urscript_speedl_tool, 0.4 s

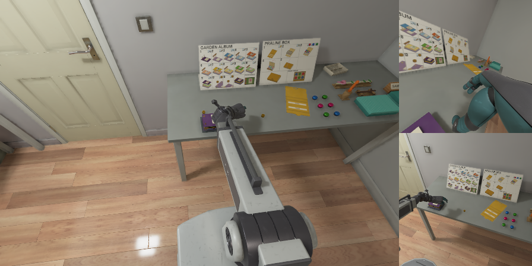R 197 766 674, 5 90 44, 88 -25 41, 62, tips 15 10 122, 23 88 123, 6 86 123, -9 31 78, -18 32 70. Base. Camera 864, 0 82 57, 100 0 0

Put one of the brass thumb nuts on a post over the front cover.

speedl(in_tool([-0.081, 0.160, 0.074, 0.11, -0.19, -1.06]), a=5)
rq_move(144)
set_thumb([0.000, 0.015, 0.000])
set_index([0.000, -0.031, 0.000])
set_middle([0.000, -0.020, 0.000])
set_ring([0.000, 0.000, 0.000])
set_little([0.000, 0.000, 0.000])
set_base([0.000, 0.000, 0.000])
